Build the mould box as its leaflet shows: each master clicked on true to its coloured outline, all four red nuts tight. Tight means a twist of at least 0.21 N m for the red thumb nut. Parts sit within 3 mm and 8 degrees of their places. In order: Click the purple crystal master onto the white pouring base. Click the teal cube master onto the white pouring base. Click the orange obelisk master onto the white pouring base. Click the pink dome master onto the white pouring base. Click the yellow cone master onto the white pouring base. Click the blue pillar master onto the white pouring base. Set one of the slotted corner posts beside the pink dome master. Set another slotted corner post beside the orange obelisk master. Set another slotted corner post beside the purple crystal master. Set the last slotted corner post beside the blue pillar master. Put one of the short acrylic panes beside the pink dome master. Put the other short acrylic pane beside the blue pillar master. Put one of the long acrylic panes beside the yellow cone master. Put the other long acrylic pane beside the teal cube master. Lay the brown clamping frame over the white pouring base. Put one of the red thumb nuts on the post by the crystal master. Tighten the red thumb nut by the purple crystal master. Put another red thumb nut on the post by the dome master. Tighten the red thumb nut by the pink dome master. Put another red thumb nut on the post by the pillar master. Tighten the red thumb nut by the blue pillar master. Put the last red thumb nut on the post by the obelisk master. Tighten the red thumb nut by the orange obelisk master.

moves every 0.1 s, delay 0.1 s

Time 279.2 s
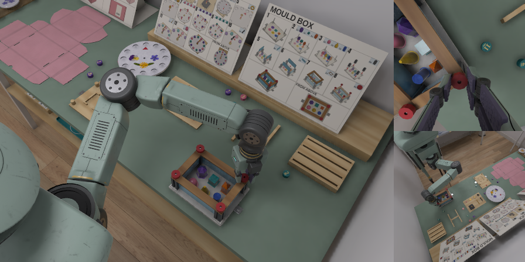C554 R533724373500600500598500521025e448665404

R500500500500557500500
R500500500500556500500
R499500500500557500500e502515503
R499500500500556500500
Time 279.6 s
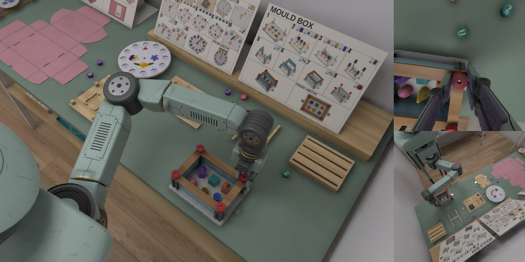C554 R533725373500600500580500441025e449670405

R499499500500556500500
R499499500500555501500
R499499500500556501500
R499499501500556500500
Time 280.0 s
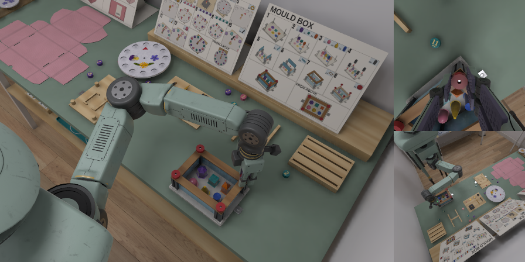C554 R533725373500600500510500401025e450675406

R499499501500556500500e501502500
R499499501500556500500e500495499
R499499501500556501500
R499499501500556501500
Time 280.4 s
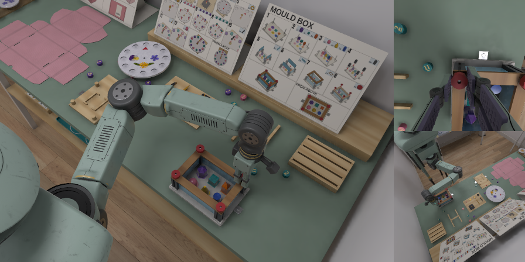C554 R533725373500600500433500425025e450677406

R500499501500556500500
R500499501500557500500e500494499
R500499501501557500500
R500499501501556500500
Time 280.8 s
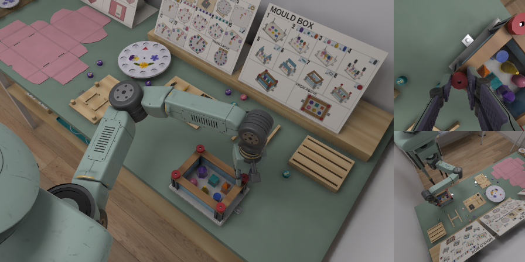C554 R533725372500600499400500500025e450678406

R500499501500556500500
R500499501500556500500e500494499
R500499501500558500500e498490499
R500499501500557500500
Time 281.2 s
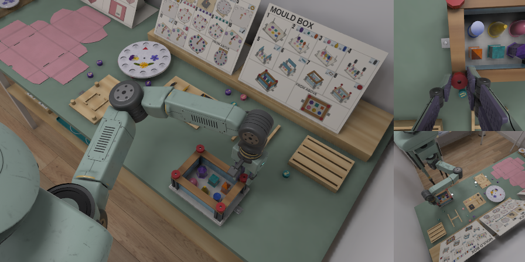C554 R533725373500600500432500573025e450678406

R500499501500555500500
R500499501500545500500
R500499501500533500510
R500499501500518500500
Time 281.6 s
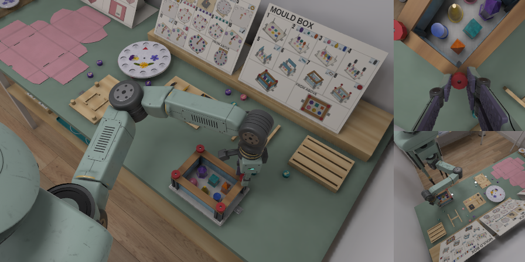C554 R533725373500600500502500600025e450679406

hold
hold
hold
hold
R501500499500492500500
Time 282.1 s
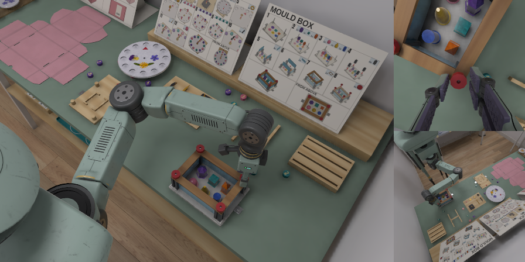C554 R533724373500600500518500598035e451679406

R501500499500482500500
R500500499500467500500
R500500500500454500500
R500500500500448500500
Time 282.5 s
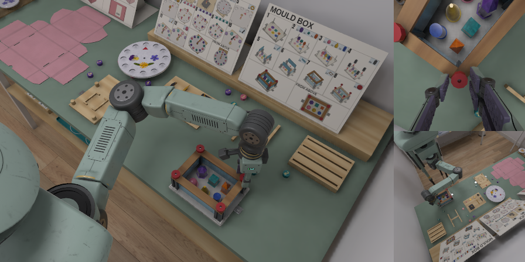C554 R533724373500600500492500600035e451678406

R500500500500447500500
R500500500500447500500
R500500500500447500500
R500499500500446500500
